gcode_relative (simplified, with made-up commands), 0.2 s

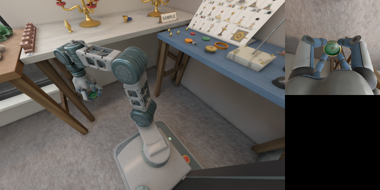R 501 168 552, 0 0 -100, 49 87 0, 50, tips 0 -35 157, 34 0 157, 0 34 157, -35 0 157. Base. Head -33 51. Camera 4 122 1026, 53 -34 -77, -54 -84 0

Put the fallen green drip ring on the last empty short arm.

G91 G1 X0.0 Y-0.1 Z20.6 A0.0 B0.0 C0.0 S35.0
